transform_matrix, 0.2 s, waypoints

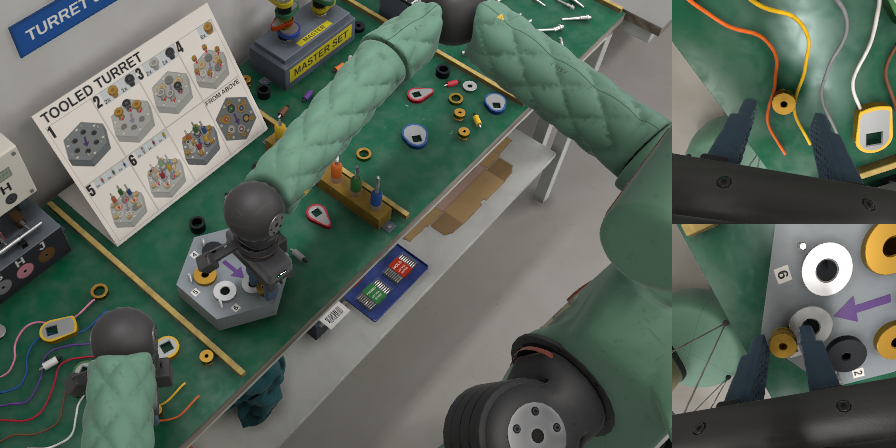R 540 274 82, 0 0 -100, 100 0 0, 29. L 509 524 50, 0 0 -100, 84 -55 0, 49. Base. Camera -23 643 1198, 42 -40 -82, -67 -74 2
right matrix: 0.002 1.000 -0.003 0.540 1.000 -0.002 0.000 0.274 0.000 -0.003 -1.000 0.082; gripper: 0.029
left matrix: 0.550 0.835 0.004 0.509 0.835 -0.550 0.004 0.524 0.005 0.002 -1.000 0.050; gripper: 0.049
base: 0.000 0.000 0.000

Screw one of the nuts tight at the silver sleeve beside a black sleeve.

right matrix: 0.001 1.000 0.002 0.540 1.000 -0.001 0.006 0.275 0.006 0.002 -1.000 0.081; gripper: 0.000
left matrix: 0.550 0.835 0.004 0.509 0.835 -0.550 0.004 0.524 0.005 0.001 -1.000 0.050
